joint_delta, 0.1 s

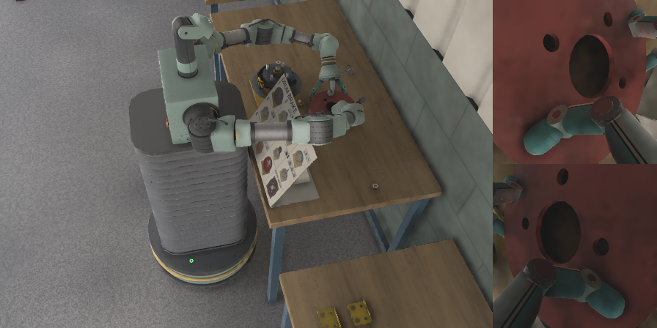R joints 95 15 -128 67 -21 40 -93, 615 39 61, 6 73 -68, -5 -68 -73, 126, tips 0 28 102, 75 49 140, -80 53 137. L joints 74 29 -79 56 -81 83 -102, 618 101 61, -5 -73 -68, -5 -68 73, 126, tips 0 -29 102, 75 -49 139, -79 -51 139. Torso joints 335. Base. Camera -30 -1243 1518, 12 59 -80, 98 -20 0

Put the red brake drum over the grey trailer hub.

R482490525496512484495487t500499498i480481508m523479511 L486484514504518487499487t500505498i480520509m524522511 B500500500
